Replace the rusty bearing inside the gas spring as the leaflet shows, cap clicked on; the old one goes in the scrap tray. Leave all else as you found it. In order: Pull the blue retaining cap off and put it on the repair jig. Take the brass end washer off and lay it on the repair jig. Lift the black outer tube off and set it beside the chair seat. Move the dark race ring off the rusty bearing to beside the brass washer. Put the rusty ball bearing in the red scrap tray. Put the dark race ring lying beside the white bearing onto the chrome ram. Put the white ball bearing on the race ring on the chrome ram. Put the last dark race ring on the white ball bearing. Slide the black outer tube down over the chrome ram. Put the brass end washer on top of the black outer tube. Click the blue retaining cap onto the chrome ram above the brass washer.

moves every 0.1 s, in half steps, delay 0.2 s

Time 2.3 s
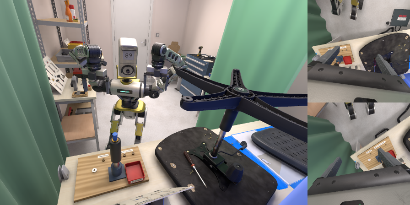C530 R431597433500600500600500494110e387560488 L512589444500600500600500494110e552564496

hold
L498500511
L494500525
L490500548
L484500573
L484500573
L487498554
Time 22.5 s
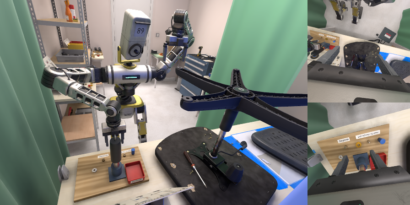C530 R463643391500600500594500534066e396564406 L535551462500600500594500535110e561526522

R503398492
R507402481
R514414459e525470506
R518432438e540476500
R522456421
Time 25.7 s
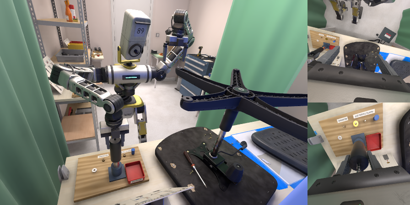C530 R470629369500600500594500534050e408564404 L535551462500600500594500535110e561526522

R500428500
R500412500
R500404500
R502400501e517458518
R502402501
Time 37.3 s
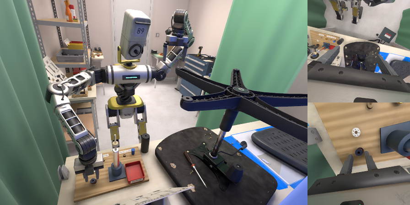C530 R445670355500600500594500534035e398587401 L535551462500600500594500535110e561527522

R501524503
R500520500
hold
R500502500
R502500501500500500465
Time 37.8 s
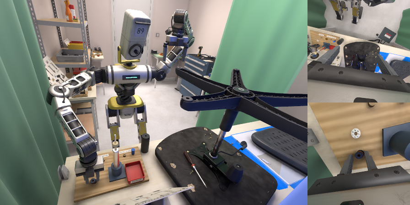C530 R445675355500600500594500534035e398589401 L535551462500600500594500535110e561527522

hold
hold
hold
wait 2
R500488500
R499472502
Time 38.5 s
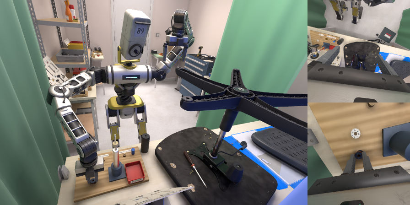C530 R445675355500600500594500534022e399589401 L535551462500600500594500535110e561527522

R496454510
R492448523
R484462551e454462516
R477484578
R484496592
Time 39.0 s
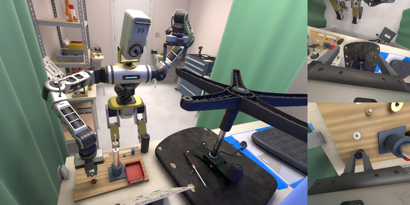C530 R444665359500600499594501534022e394584402 L535551462500600500594500535110e561527522

R501500595
R532500587
R561502575
R583500555
R593500540e576492475
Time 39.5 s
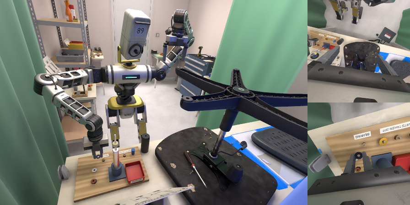C530 R446664383500600499594501534022e383579407 L535551463500600500594500535110e561526522

R596500532
R592502530
R575514524
R553528517
R527538510
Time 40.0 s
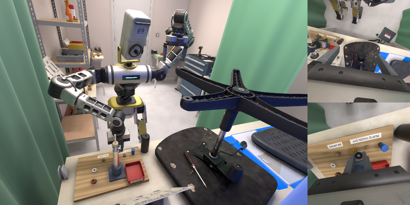C530 R470665394499600500594501534022e404579401 L535551462500600500594500535110e561527522

R510538504
R502532501
R498524499
R498512499
R500504500
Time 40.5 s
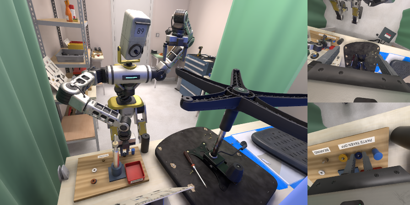C530 R475674396500600500594500534022e412584400 L535551462500600500594500535110e561527522

hold
hold
R500502500500500500512
hold
hold
hold
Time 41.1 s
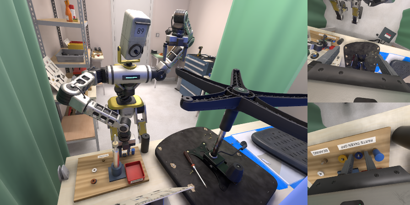C530 R475675395500600500594501534033e412585400 L535551462500600500594500535110e561527522

R500490500
R500476500
R492460497
R475448491
R450456482e447466509
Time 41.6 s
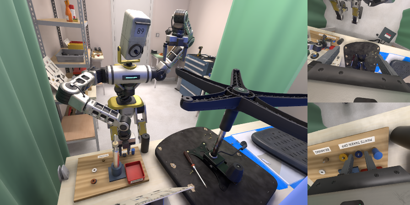C530 R475671395500600500594500534033e412584400 L535551462500600500594500535110e561527522

R420478473
R400496467
R393500463
R403500452
R417500433
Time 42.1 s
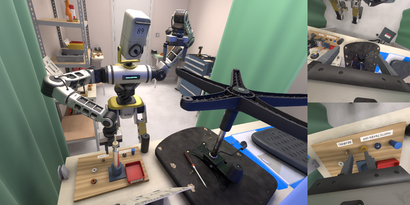C530 R456664389500600500594500534033e395578403 L535551462500600500594500535110e561527522

R447502412
R485502398e530506486
R513504402500500500500e559512474
R524510414e567520474
R520522439
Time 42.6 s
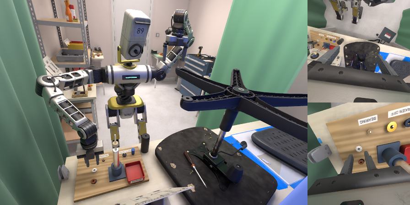C530 R442664367500600500594500534033e386580406 L535551462500600500594500535110e561527522

R512530470
R506528490
hold
hold
hold
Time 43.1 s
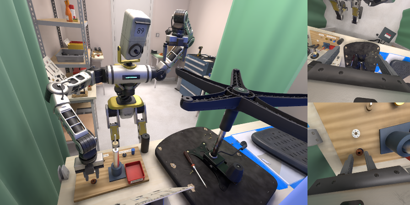C530 R445670356500600500594500534033e398586402 L535551462500600500594500535110e561526522

hold
R501514498
R502526497
R501528498
R500522500
R500512500
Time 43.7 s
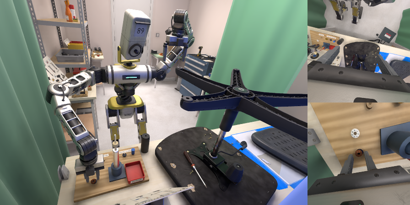C530 R445674355500600500594500534033e399589401 L535551462500600500594500535110e561526522

hold
hold
R500500500500500500467
hold
hold
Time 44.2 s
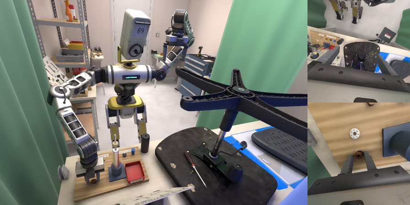C530 R445676355500600500594500534033e399589401 L535551462500600500594500535110e561526522

hold
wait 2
R500486500
R502470501
R500446504
R496434514
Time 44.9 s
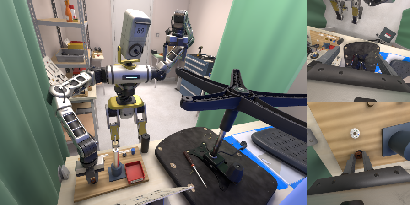C530 R445674355500600500594500534022e399589401 L535551462500600500594500535110e561526522

R486446536
R478470564e448468519
R478490586e442474524
R488498597e453482522
R514500597501500503500e482488510
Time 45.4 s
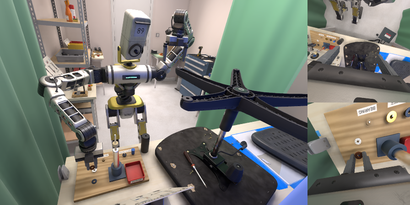C530 R442662366500600499594500534022e389580404 L535551462500600500594500535110e561526522

R545500586500500507500
R572500565499500509500
R588500549497500508500
R596502540498500506500
R599502535498500506500e606494480
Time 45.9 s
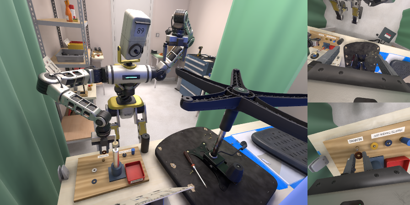C530 R452661388495600498594505534022e389576405 L535551462500600500594500535110e561526522

R600500529497500508500
R600498519497500508500
R591500492497500505500
R581500459498500503500
R558500428
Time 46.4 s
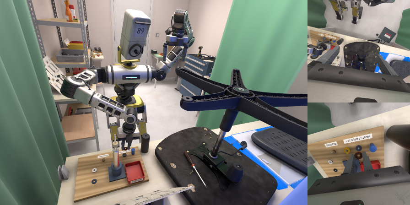C530 R479662395488599496593513533022e418576400 L535551462500600500594500535110e561526522

R538500408
R523500401
R516500408
R509500430
R505500456
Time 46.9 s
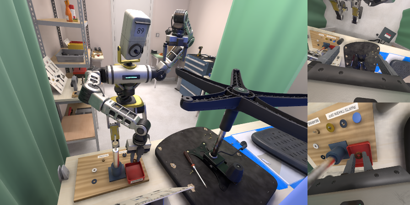C530 R492662374487599496593514533022e435584402 L535551462500600500594500535110e561526522

R501500479
R500500493
hold
hold
R498514499
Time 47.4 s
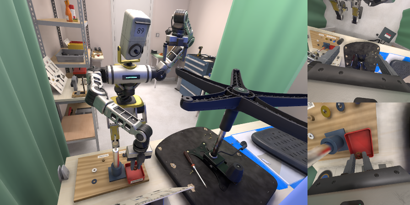C530 R493662366487599495593514533022e441588404 L535551462500600500594500535110e561526522

R498530499
R500548500
R500556500
R500546500
R500530500
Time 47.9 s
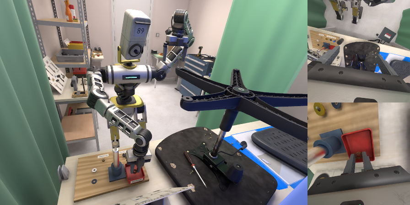C530 R493669366487599496593514533022e442591405 L535551462500600500594500535110e561527522

R500514500
hold
hold
R500500500500500500511
hold
